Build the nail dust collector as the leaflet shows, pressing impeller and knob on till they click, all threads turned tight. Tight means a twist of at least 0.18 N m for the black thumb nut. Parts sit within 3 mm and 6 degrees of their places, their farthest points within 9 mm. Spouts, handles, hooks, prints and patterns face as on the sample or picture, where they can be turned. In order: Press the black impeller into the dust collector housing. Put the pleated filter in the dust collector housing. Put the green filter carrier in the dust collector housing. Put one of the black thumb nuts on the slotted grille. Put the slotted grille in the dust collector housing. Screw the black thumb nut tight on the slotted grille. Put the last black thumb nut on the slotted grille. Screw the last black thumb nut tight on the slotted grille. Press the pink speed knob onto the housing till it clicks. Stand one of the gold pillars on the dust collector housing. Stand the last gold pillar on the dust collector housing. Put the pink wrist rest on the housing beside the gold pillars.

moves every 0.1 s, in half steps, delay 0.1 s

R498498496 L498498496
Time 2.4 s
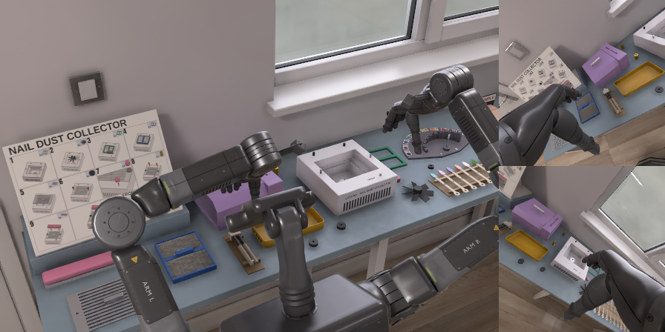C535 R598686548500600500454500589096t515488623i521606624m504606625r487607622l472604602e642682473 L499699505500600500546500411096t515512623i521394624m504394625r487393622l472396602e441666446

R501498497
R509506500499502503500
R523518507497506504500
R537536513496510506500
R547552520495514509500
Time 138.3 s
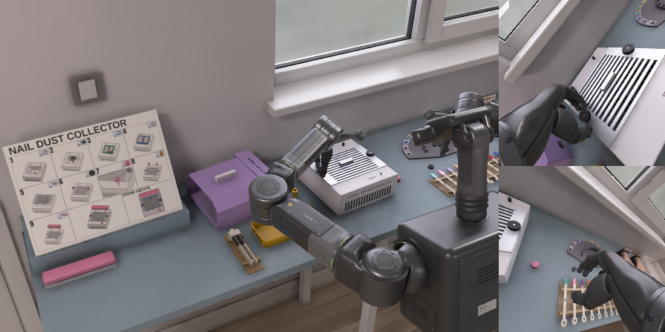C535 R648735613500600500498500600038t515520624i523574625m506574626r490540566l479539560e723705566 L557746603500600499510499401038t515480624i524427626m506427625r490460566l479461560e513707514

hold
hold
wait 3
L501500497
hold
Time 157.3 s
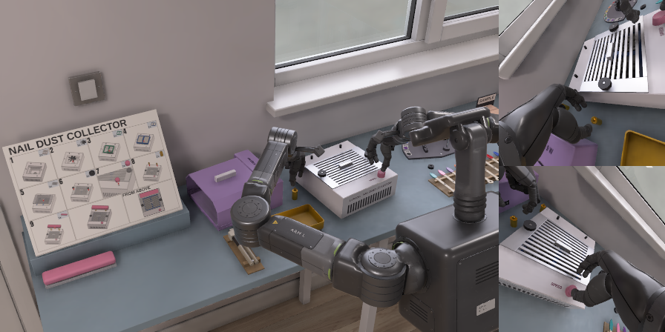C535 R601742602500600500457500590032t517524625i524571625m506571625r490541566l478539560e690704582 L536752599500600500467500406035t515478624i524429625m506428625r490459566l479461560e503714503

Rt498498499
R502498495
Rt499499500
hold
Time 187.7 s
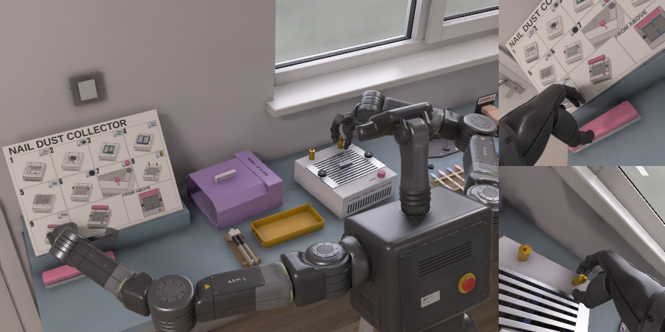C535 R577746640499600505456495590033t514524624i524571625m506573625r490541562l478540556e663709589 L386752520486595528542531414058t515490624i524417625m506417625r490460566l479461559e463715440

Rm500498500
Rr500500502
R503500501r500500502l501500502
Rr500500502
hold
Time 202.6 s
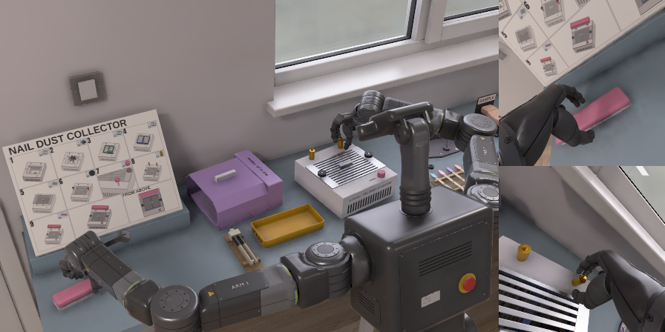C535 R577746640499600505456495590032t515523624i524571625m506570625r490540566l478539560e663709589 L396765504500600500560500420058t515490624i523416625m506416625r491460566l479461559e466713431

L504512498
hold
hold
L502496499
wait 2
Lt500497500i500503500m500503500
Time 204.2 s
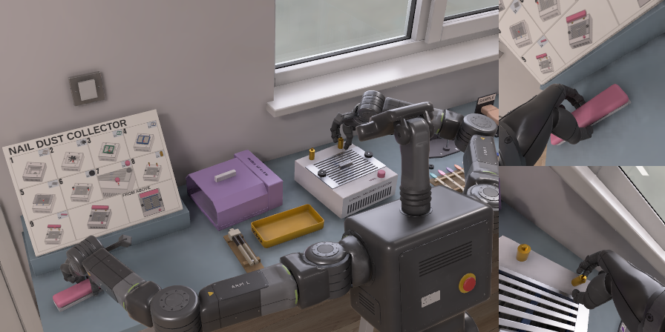C535 R577746640499600505456495590032t515523624i524571625m506570625r490540566l478539560e663709589 L396767504500600500560500420040t515482624i523427625m506427626r491460566l479461559e466713431

Lt500487498i500504499m500505498r499500499l500500499
Lt502475494i499509498m500511496r500500497l500500497
Lt503468491i498514497m499515495l501500497
Li498515497m499515495r500500497
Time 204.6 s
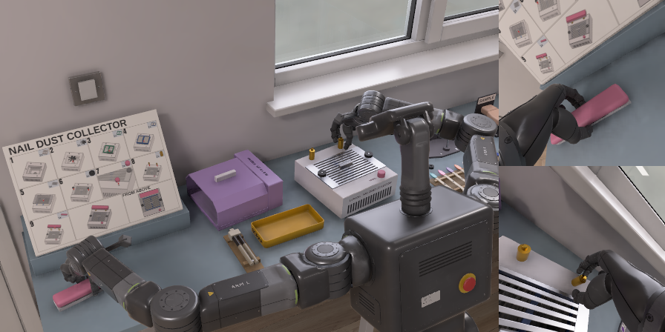C535 R577746640499600505456495590032t515523624i524571625m506570625r490540566l478539560e663709589 L396767504500600500560500420037t515479624i524427625m507427625r490460564l479461558e466713431

Li498516496m499517495r500500497l501499498
Lt503470491l500500498
Lr500500497l500500498
Lt502469490r500500497l500500498
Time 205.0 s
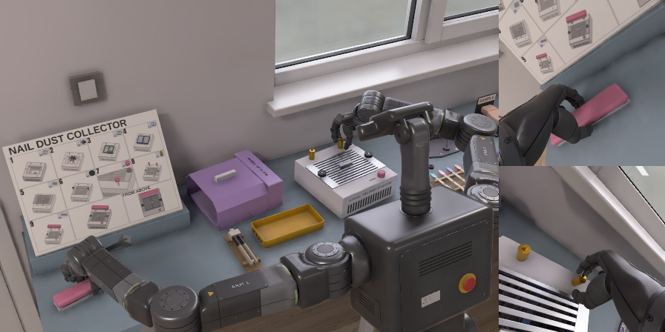C535 R577746640499600505456495590032t515523624i524571625m506570625r490540566l478539560e663709589 L396767504500600500560500420036t516479624i523428625m506428625r490460561l479460555e466713431

Ll501501500
hold
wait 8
R502478499 L502478499
R502456499 L502456499
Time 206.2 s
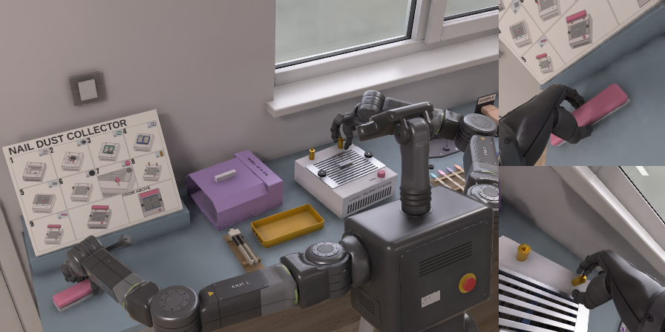C535 R577746640499600505456495590032t515523624i524571625m506570625r490540566l478539560e663709589 L396767504500600500560500420036t516479624i523428625m506428625r491460559l479462554e466713431

R502440499 L502430499501500502500
R502442495 L504414498
R494460478497500499500 L505398502
R490482456496500500500e494484501 L506388508500502500500
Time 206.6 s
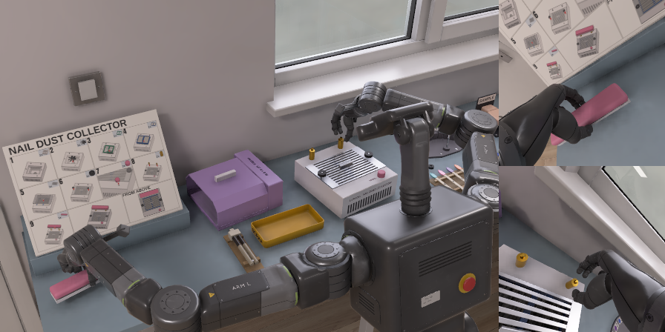C535 R577737640499600505456495590032t515523624i524571625m506570625r490540566l478539560e662705589 L396757504500600500560500420036t516479624i523428625m506428625r491460559l479462554e467712430

R505496427493500499500e513486496 L516390528
R528498411 L528408553
R537496416496500500500 L542436579500502500500e482484546
R532500433496500500500 L551466593
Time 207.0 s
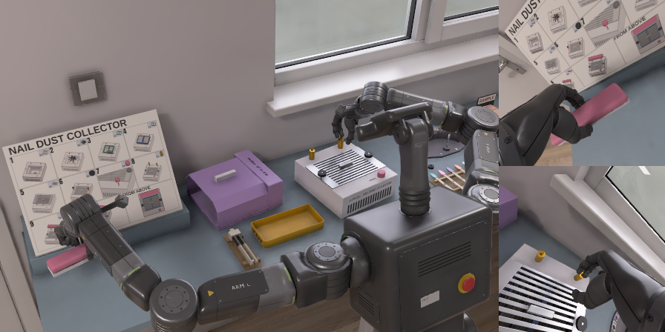C535 R577735628500600502457498590032t515523624i524571625m506570625r490540566l478539560e665703588 L399737509500600501559501419036t516479624i523428625m506428625r491460559l479462554e465711436

R518500463 L562486597498502501500
L572496594
L585498581500502500500
L598496566
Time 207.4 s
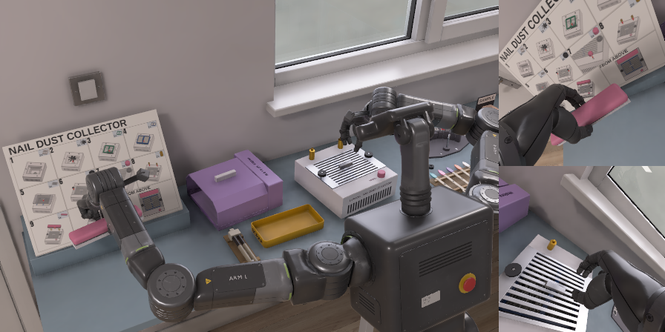C535 R581735619500600500457499590032t515523624i524571625m506570625r490540566l478539560e670703587 L410733527500600500558500419036t516479624i523428625m506428625r491460559l479462554e462709444

L607496548
L614496539502502499500
L616496533
L617498531500502500500
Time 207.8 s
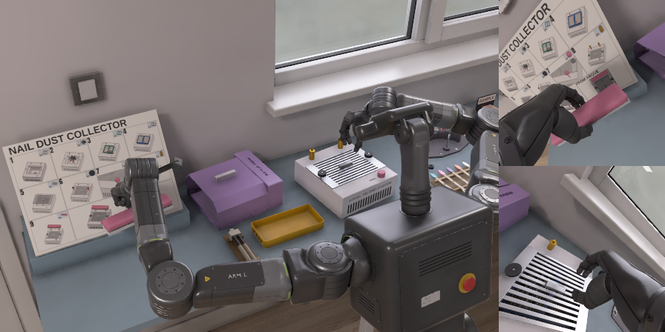C535 R581735619500600500457500590032t515523624i524571625m506570625r490540566l478539560e670703587 L429733538499600500558500418036t516479624i523428625m506428625r491460559l479462554e462710445

L614496530500502500500e497492517
L616496529e496490524
L613494528e495488531
L608498526499502498500
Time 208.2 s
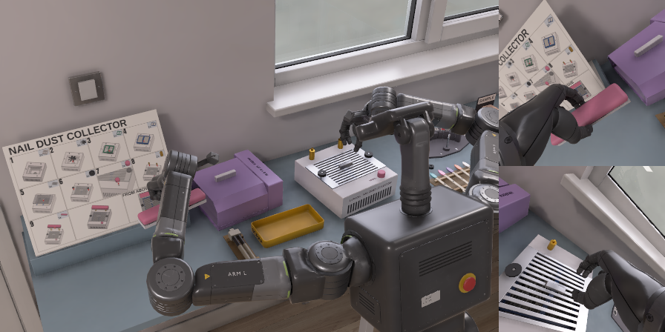C535 R581735619500600500457500590032t515523624i524571625m506570625r490540566l478539560e669703587 L452733544499600501557501418036t516479624i523428625m506428625r491460559l479462554e462709448

L588496522
L568496516
L537496507
hold
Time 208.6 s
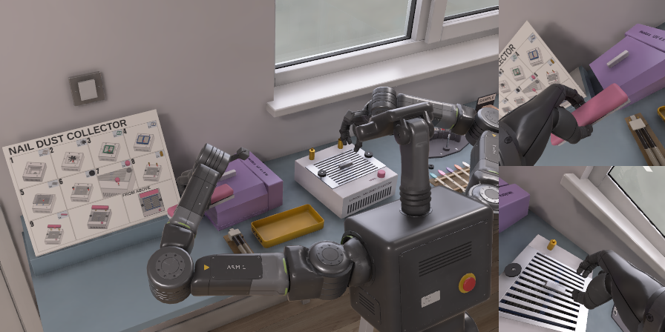C535 R581735619500600500457500590032t515523624i524571625m506570625r490540566l478539560e669703587 L469733548500600500556500417036t516479624i523428625m506428625r491460559l479462554e461708454

L502498499
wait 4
R501498497
hold
hold
B500496500
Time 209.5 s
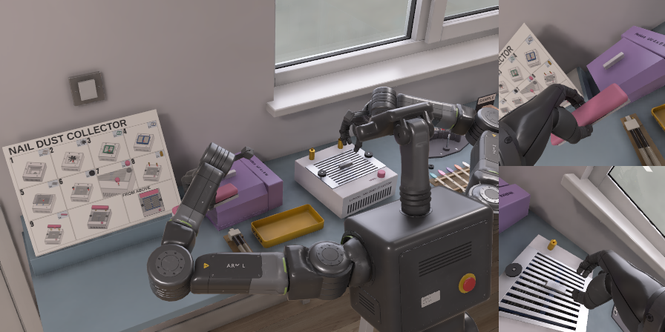C535 R581735619500600500457500590032t515523624i524571625m506570625r490540566l478539560e669703587 L471733548500600500556500417036t516479624i523428625m506428625r491460559l479462554e461708455

B500485500
B499470500
B499455500
B499444499
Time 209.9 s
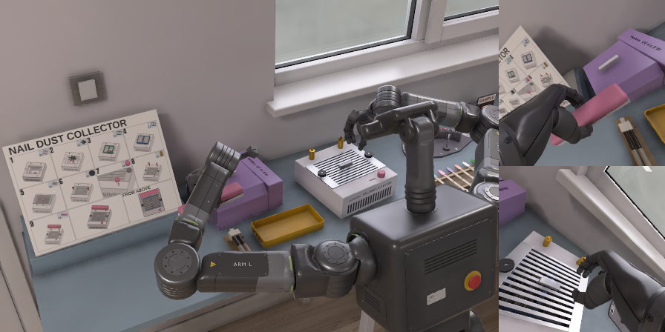C535 R587735622500600500456500590032t515523624i524571625m506570625r490540566l478539560e675703589 L477734551501600500556500417036t516479624i523428625m506428625r491460559l479462554e466707458

B499440499
B499440500
R496496495 L496498495500500500500 B499445500
B499456500
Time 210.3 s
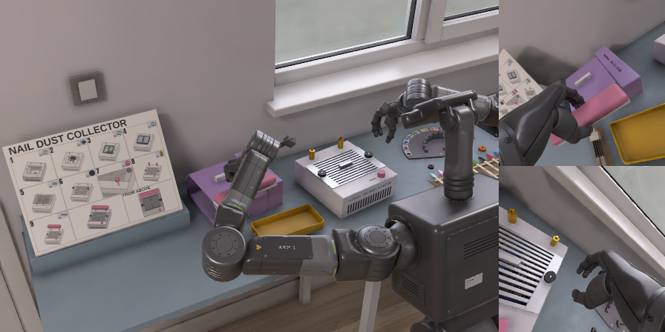C535 R611735633500600500457500590032t515523624i524571625m506570625r490540566l478539560e696703599 L501733562500600500556500417036t516479624i523428625m506428625r491460559l479462554e487707468

B499470500
B500487500
hold
hold
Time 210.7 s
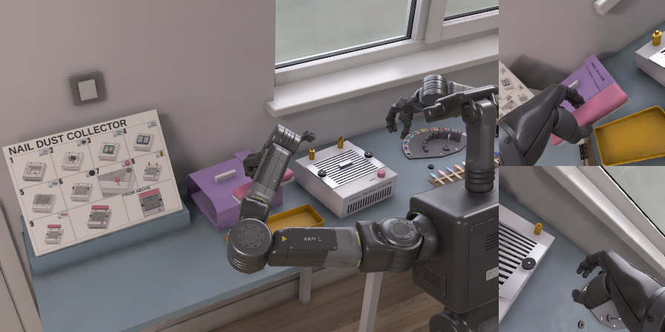C535 R621735637499600500457500590032t515523624i524571625m506570625r490540566l478539560e708703605 L511733567499600500556500417036t516479624i523428625m506428625r491460559l479462554e500708473

hold
hold
hold
hold
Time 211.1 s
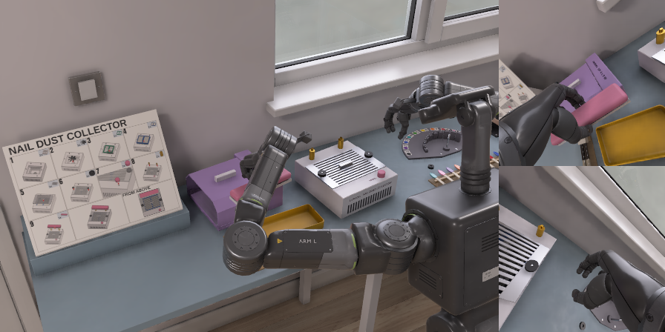C535 R619735637500600500457500590032t515523624i524571625m506570625r490540566l478539560e708703604 L509733566500600500556500417036t516479624i523428625m506428625r491460559l479462554e499708473

hold
hold
R492498520 L504482509
R482498542 L509470524
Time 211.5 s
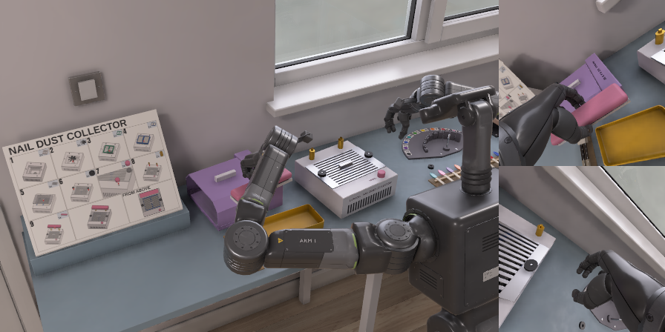C535 R620735637500600500457500590032t515523624i524571625m506570625r490540566l478539560e708703604 L509733566500600500556500417036t516479624i523428625m506428625r491460559l479462554e499708473

R474498557 L516472557500502500500
R479498550 L520488584
R505496497 L527496602
R536496436e540496487 L530496605
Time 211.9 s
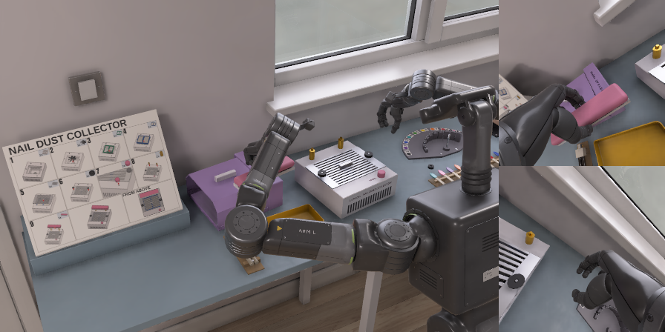C535 R615735646500600500457500590032t515523624i524571625m506570625r490540566l478539560e702704606 L512729578500600500555499417036t516479624i523428625m506428625r491460559l479462554e500706484

R555494396e561494480 L540494603501502502500
R556494394500500500500e559494479 L549494598
R546498411 L560498593
R533500435 L566498588501502502500e540484592
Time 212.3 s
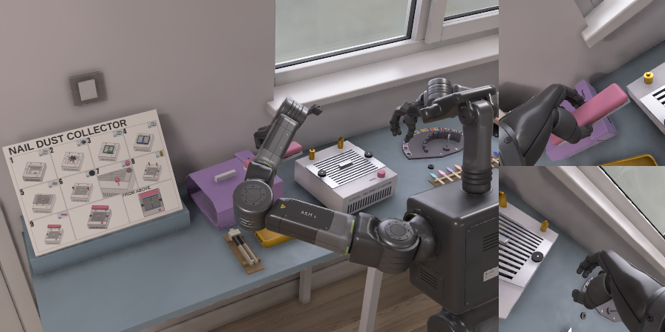C535 R624735629500600501457499590032t515523624i524571625m506570625r490540566l478539560e712703603 L520729598500600499554499416036t516479624i523428625m506428625r491460559l479462554e504703505

R519500465 L577498578
R507498483 L585496570
L590498563
L591496561502502499500
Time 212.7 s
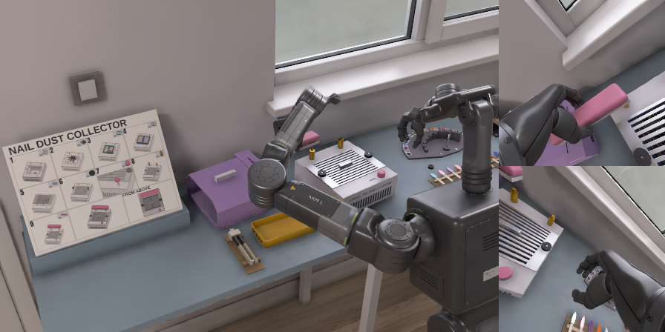C535 R627735622500600500457500590032t515523624i524571625m506570625r490540566l478539560e716703601 L535729614499600499554500416036t516479624i523428625m506428625r491460559l479462554e512701522

L593496560e562488574
L593496560e568486572
L590498559500502500500e573488569
L581500554e571496561
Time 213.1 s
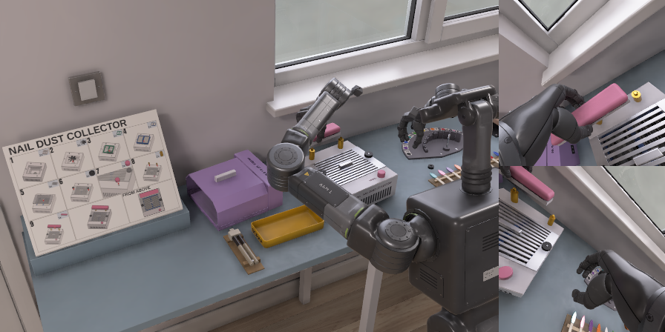C535 R627735622500600500457500590032t515523624i524571625m506570625r490540566l478539560e716703601 L554729626500600499553500415036t516479624i523428625m506428625r491460559l479462554e524698536

L558512539e551504542
L534526519
L512522506
L502508499
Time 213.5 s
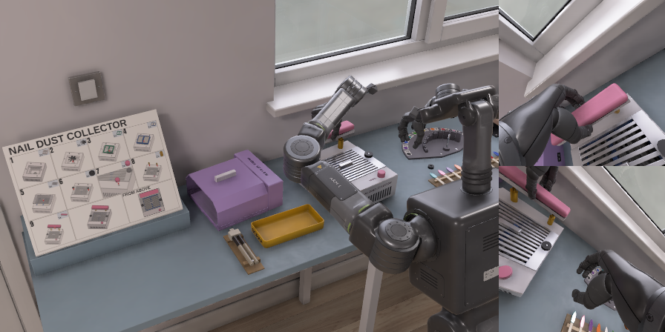C535 R628735622500600500457500590032t515523624i524571625m506570625r490540566l478539560e716703601 L564733633500600499552499415036t516479624i523428625m506428625r491460559l479462554e535699545

hold
hold
hold
hold
hold
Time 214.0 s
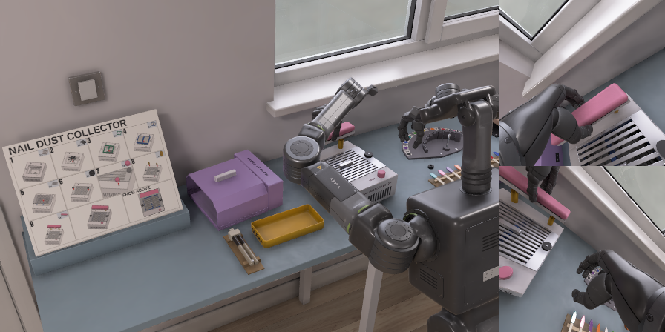C535 R627735622500600500457500590032t515523624i524571625m506570625r490540566l478539560e716703601 L564733633500600499552500415036t516479624i523428625m506428625r491460559l479462554e535699545

R496496497 L496498497
L496498495
hold
hold
hold
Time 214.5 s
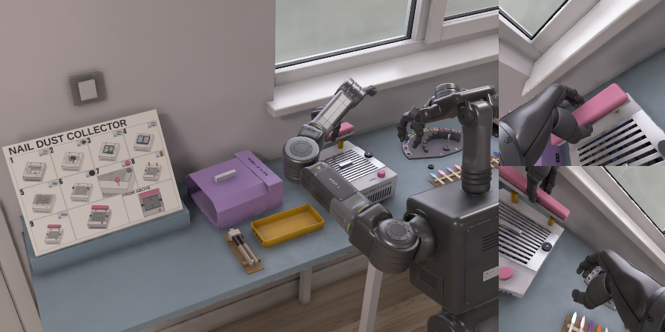C535 R627735622500600500457500590032t515523624i524571625m506570625r490540566l478539560e716703601 L564734633500600499552500415036t516479624i523428625m506428625r491460559l479462554e534700545

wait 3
L498504496501502502500
L497512495
L497518495
L498516496
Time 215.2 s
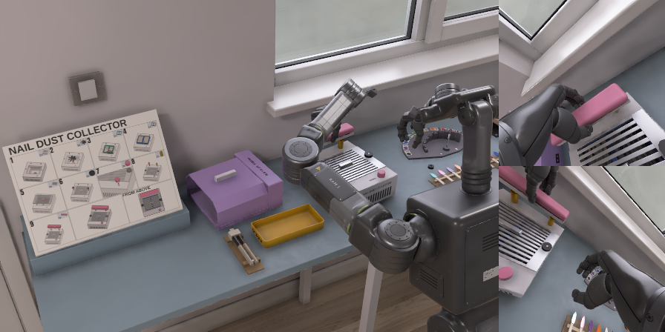C535 R627735622500600500457500590032t515523624i524571625m506570625r490540566l478539560e716703601 L564735632499600500551500414036t516479624i523428625m506428625r491460559l479462554e534700545

L499512498
L499510498
hold
hold
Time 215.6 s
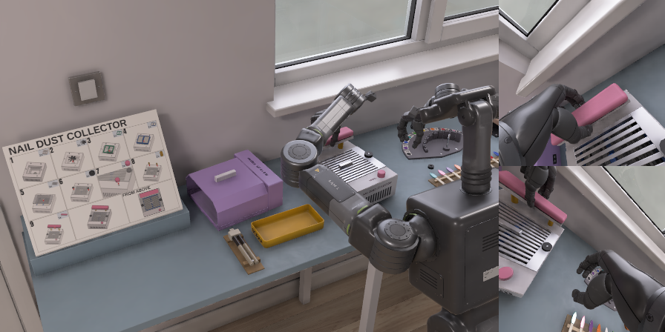C535 R627735622500600500457500590032t515523624i524571625m506570625r490540566l478539560e716703602 L564738632499600499551500414036t515479624i523428625m506428625r491460559l479462554e533702545

hold
L498504496
L500510496
L501514497
L499520498
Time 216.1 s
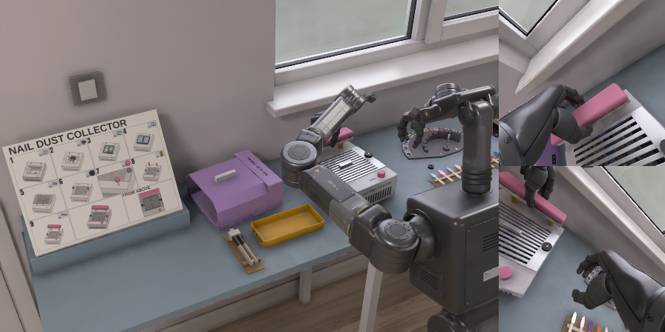C535 R627735622500600500457500590032t515523624i524571625m506570625r490540566l478539560e716703601 L564738632499600500552501414036t515479624i523428625m506428625r491460559l479462554e533702545

hold
hold
L499508498t502476494i499511498m500512497l500501500
L498500496t500492498i500504499m500504499l500501500
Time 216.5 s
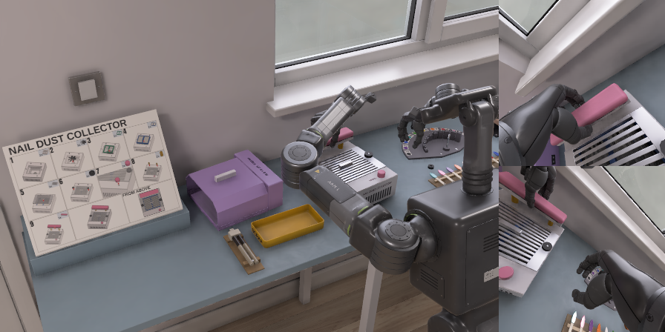C535 R627735622500600500457500590032t515523624i524571625m506570625r490540566l478539560e716703602 L564739632499600500552501414036t515479624i523428625m506429625r491460559l479462554e533703545

L500498496t500501500i500499500m500499500l500499500
L500498496t500501500i500499500m500499500l500499500
Lt500501500i500498500m500498500
Lt500501500i500498500m500498500
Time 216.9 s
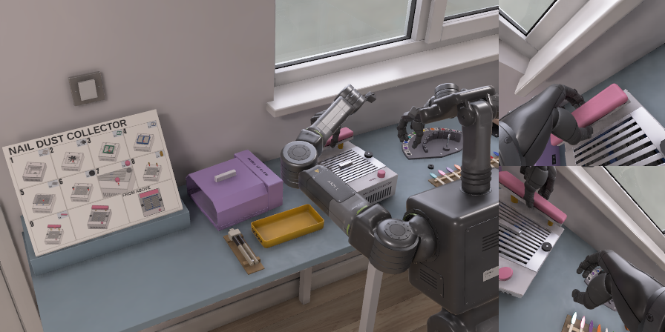C535 R627735623500600500457500590032t515523624i524571625m506570625r490540566l478539560e716703602 L564738632499600499551500414040t515482624i523427625m506427625r491460559l479461554e533703545

Lt500505500i500494500m500494500r500500501l501500501
Lt500508500i500490500m500491500r500500503l500500503
Lt500506500i501493500m500493500r500501504
Li501497500l500500503
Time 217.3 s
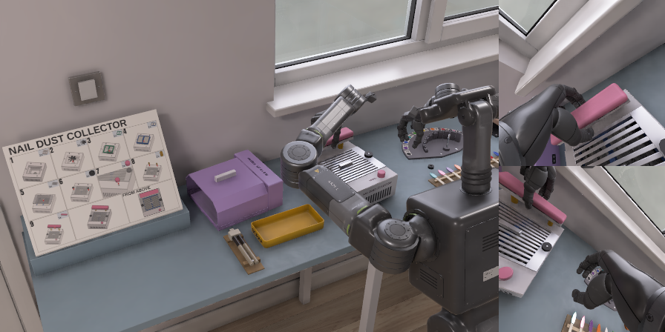C535 R627735622500600500457500590032t515523624i524571625m506570625r490540566l478539560e716703601 L564738632499600499551500414053t515487624i523419625m506419625r491460560l479461556e533703545

Lr500500502l500500503
L499488498r500500502
L499470498
L499450498r500500502
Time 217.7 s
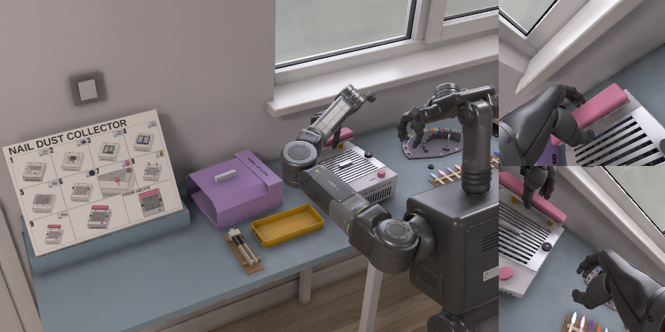C535 R627735622500600500457500590032t515523624i524571625m506570625r490540566l478539560e716703601 L564738632499600499551500414056t515489624i524418625m506418625r491461564l478461559e533703545

L499438498e511466499
L501424497e516456501
L501406497r499499501
L499408498
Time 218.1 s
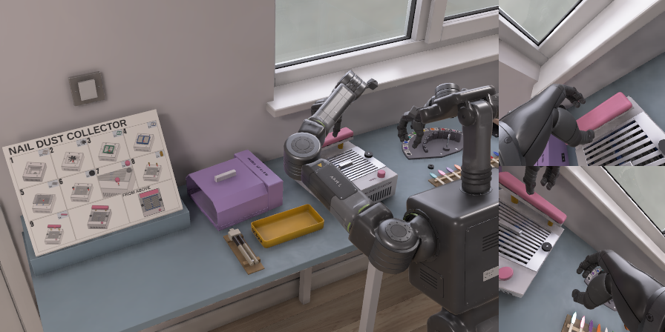C535 R627735622500600500457500590032t515523624i524571625m506570625r490540566l478539560e716703601 L564725632499600499551500414056t515489624i524418625m506418625r491461565l478461559e535696545

L496434502
L507466481
L523484447
L534494422
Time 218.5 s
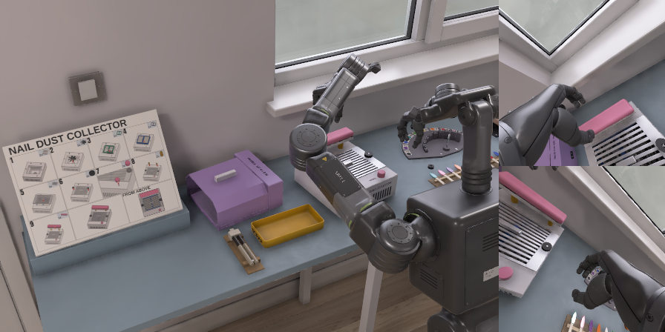C535 R627735623500600500457500590032t515523624i524571625m506570625r490540566l478539560e716703601 L565714631499600499551500414056t515489624i524418625m506418625r490460566l478461560e538690545

L534498426e471496476
L522500449
hold
hold
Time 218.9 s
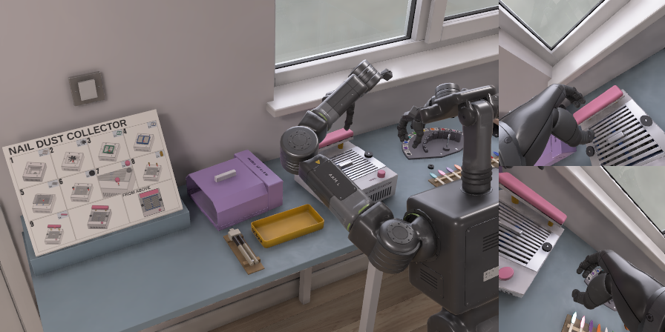C535 R627735622500600500457500590032t515523624i524571625m506570625r490540566l478539560e716703601 L570714619499600500551501414056t515489624i524418625m506418625r490460566l478461560e533689541

L499498498
hold
hold
hold
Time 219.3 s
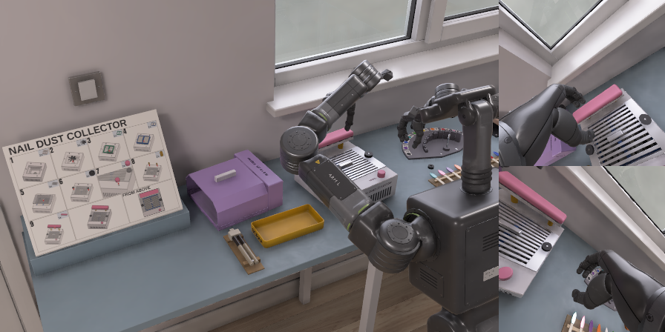C535 R627735622500600500457500590032t515523624i524571625m506570625r490540566l478539560e716703601 L570714619499600499552500414056t515489624i524418625m506418625r490460566l478461560e533689541

hold
L501498497
hold
hold
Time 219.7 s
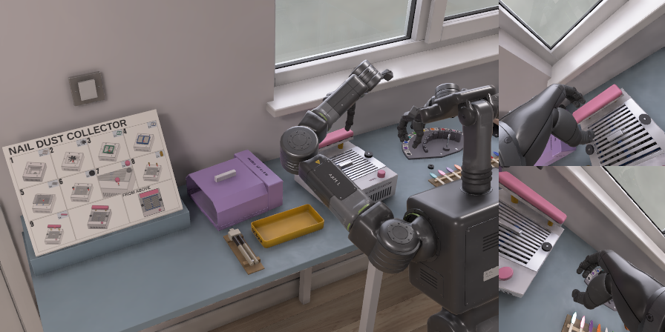C535 R627735622500600500457500590032t515523624i524571625m506570625r490540566l478539560e716703601 L570714619499600499551500414056t515489624i524418625m506418625r490460566l478461560e533689541

hold
hold
hold
hold
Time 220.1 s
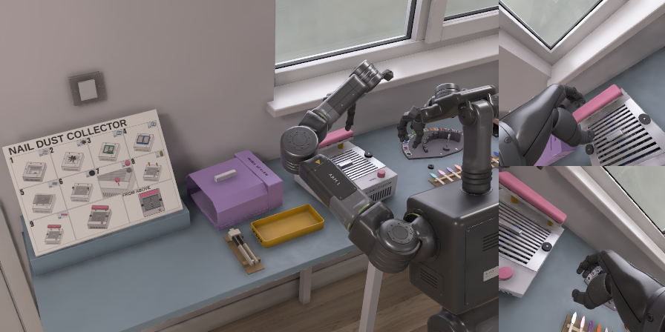C535 R627735622500600500457500590032t515523624i524571625m506570625r490540566l478539560e716703601 L570714619499600499551500414056t515489624i524418625m506418625r490460566l478461560e533689541

done
